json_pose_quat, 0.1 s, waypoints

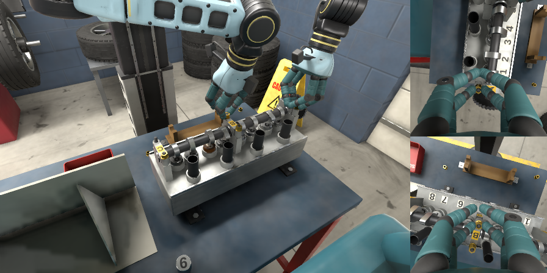R 409 61 193, -28 -8 -96, -27 96 0, 2, tips 19 -10 131, 19 8 130, -19 13 132, -19 -13 132. L 477 233 191, 4 -29 -96, -99 -12 0, 0, tips 19 7 128, 19 -4 128, -19 -12 130, -19 12 130. Base. Camera 800 -191 509, -66 35 -66, 47 89 0
{"right": {"position": [0.409, 0.061, 0.193], "rotation": [0.147, 0.137, -0.979, 0.020], "gripper": 0.002, "thumb": [0.019, -0.010, 0.131], "index": [0.019, 0.008, 0.130], "middle": [-0.019, 0.013, 0.132], "ring": [-0.019, -0.013, 0.132]}, "left": {"position": [0.477, 0.233, 0.191], "rotation": [0.098, 0.738, -0.658, 0.113], "gripper": 0.000, "thumb": [0.019, 0.007, 0.128], "index": [0.019, -0.004, 0.128], "middle": [-0.019, -0.012, 0.130], "ring": [-0.019, 0.012, 0.130]}, "base": [0.000, 0.000, 0.000]}

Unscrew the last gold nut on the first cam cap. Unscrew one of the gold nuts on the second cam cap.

{"right": {"position": [0.409, 0.059, 0.193], "rotation": [0.146, 0.180, -0.972, 0.027], "gripper": 0.004, "thumb": [0.019, -0.010, 0.132], "index": [0.019, 0.010, 0.131], "middle": [-0.019, 0.008, 0.131], "ring": [-0.019, -0.010, 0.131]}, "left": {"position": [0.478, 0.233, 0.192], "rotation": [0.093, 0.765, -0.627, 0.115], "thumb": [0.019, 0.005, 0.128], "index": [0.019, -0.001, 0.126], "middle": [-0.019, -0.002, 0.126], "ring": [-0.019, 0.002, 0.126]}}
